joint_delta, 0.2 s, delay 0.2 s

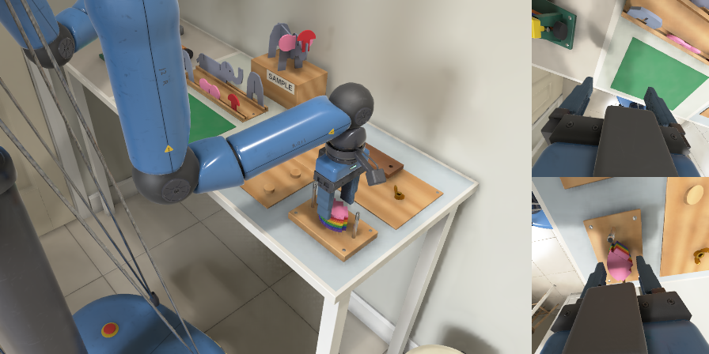R joints 28 -7 109 0 -102 -105, 356 -363 63, 0 0 -100, 97 -23 0, 56. L joints 12 15 97 0 -112 -12, 506 308 140, 0 0 -100, 0 -100 0, 94. Torso joints 741. Base. Camera -284 -645 709, 62 44 -65, 59 -81 1

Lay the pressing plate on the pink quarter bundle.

R485526526500447515500 L500501498500501500500 B500500500
